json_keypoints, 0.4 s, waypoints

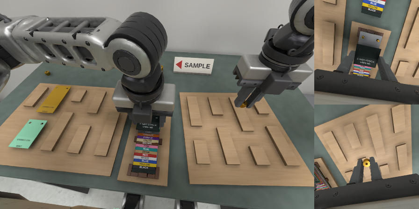R 360 -191 105, 0 0 -100, 0 -100 0, 17. L 295 50 79, 10 0 -100, 0 -100 0, 57. Base. Head 6 52. Camera 115 8 376, 62 7 -78, 11 -99 0
{"right": {"points": [359.8, -190.7, 224.9, 360.3, -172.1, 104.9, 360.5, -209.0, 104.8]}, "left": {"points": [283.2, 49.5, 198.4, 294.9, 11.3, 78.8, 294.7, 88.5, 79.1]}, "base": [0.0, 0.0, 0.000], "head": [0.108, 0.901]}

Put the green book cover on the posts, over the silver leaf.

{"right": {"points": [359.8, -190.9, 224.6, 360.2, -174.8, 104.7, 360.4, -206.7, 104.6]}, "left": {"points": [306.8, 49.4, 197.5, 318.5, 13.5, 78.0, 318.3, 85.9, 78.1]}}
